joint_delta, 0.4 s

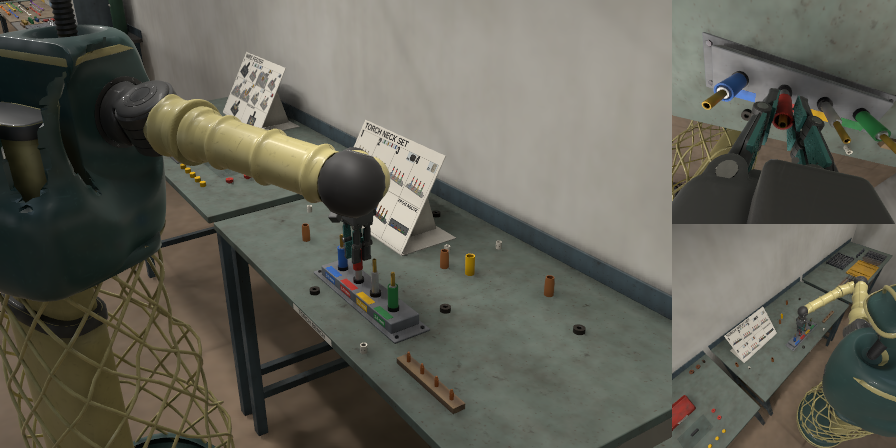R joints 114 96 42 133 71 74 -116, 427 -472 119, 0 0 -100, -40 -92 0, 22. Torso joints 831. Base. Camera -858 -1429 957, 71 56 -43, 60 -80 -5

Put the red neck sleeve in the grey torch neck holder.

R493491489494492482505491 B500500500
